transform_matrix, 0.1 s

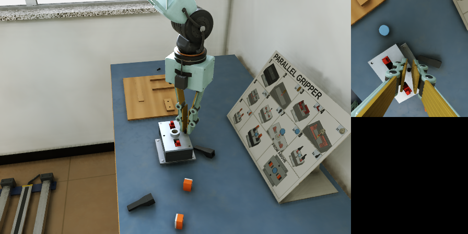R 824 232 97, 0 0 -100, 76 -65 0, 13. Camera 628 -513 710, 16 78 -60, 98 -20 1
matrix: 0.648 0.761 -0.002 0.824 0.761 -0.648 0.001 0.232 0.000 -0.002 -1.000 0.097; gripper: 0.013

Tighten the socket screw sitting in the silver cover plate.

matrix: 0.357 0.934 -0.002 0.821 0.934 -0.357 0.000 0.234 0.000 -0.002 -1.000 0.097
